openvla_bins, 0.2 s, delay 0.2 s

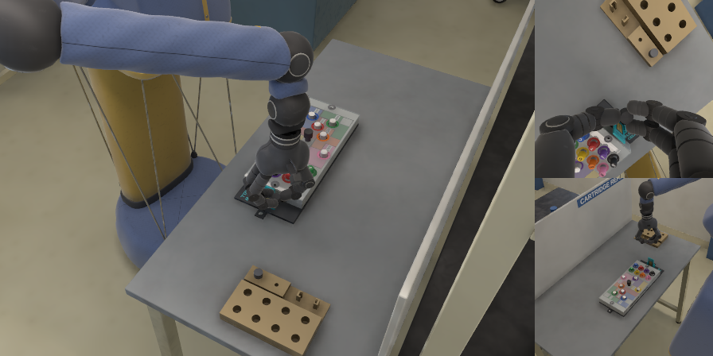R 22 48 1230, -7 69 72, -96 14 -23, 6, tips 0 -15 158, 15 13 160, -15 14 160. Base. Camera 1916, 1 -68 -74

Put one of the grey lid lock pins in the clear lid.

128 109 151 128 154 159 0 128 128 128 128 128 128 128 128 128 128 128 128
